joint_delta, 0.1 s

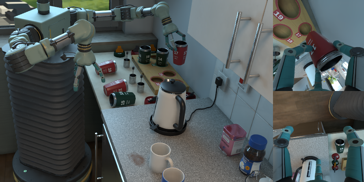R joints 106 56 -82 108 -125 136 95, 440 -299 1123, 0 0 -100, 0 100 0, 142, tips 0 -82 147, 71 41 147, -71 41 147. L joints 90 44 -68 69 -127 90 37, 706 329 1104, 53 -19 -83, 69 67 28, 71, tips 0 53 146, 23 -13 143, -43 -27 147. Torso joints 380. Base. Camera 1067 -1409 1827, -28 82 -51, 93 36 6

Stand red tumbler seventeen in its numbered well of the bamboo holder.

R501500500502500501501500 L500503501505500500502485t499470494i499501500m530535486 B505505475
